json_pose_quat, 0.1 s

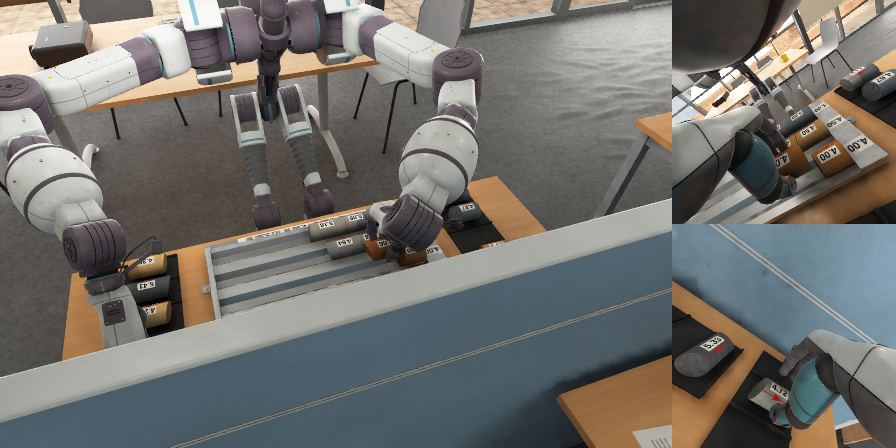R 884 -455 68, 11 -1 -99, 99 2 11, 52, tips 21 22 153, 30 94 155, 6 95 154. L 758 92 85, -10 -1 -99, 99 0 -10, 41, tips 21 -27 153, 29 -88 155, 6 -88 154. Base. Camera 1406 -232 873, -67 21 -71, 31 95 -1
{"right": {"position": [0.884, -0.455, 0.068], "rotation": [0.041, 0.700, 0.712, 0.035], "gripper": 0.052, "thumb": [0.021, 0.022, 0.153], "index": [0.030, 0.094, 0.155], "middle": [0.006, 0.095, 0.154]}, "left": {"position": [0.758, 0.092, 0.085], "rotation": [0.033, -0.705, -0.707, 0.040], "gripper": 0.041, "thumb": [0.021, -0.027, 0.153], "index": [0.029, -0.088, 0.155], "middle": [0.006, -0.088, 0.154]}, "base": [0.000, 0.000, 0.000]}

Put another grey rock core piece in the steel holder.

{"right": {"position": [0.884, -0.455, 0.045], "rotation": [0.041, 0.702, 0.710, 0.035], "gripper": 0.054, "thumb": [0.022, 0.021, 0.153], "index": [0.030, 0.095, 0.155]}, "left": {"position": [0.758, 0.093, 0.060], "gripper": 0.026, "thumb": [0.024, -0.057, 0.144], "index": [0.029, -0.067, 0.149], "middle": [0.006, -0.078, 0.152]}}
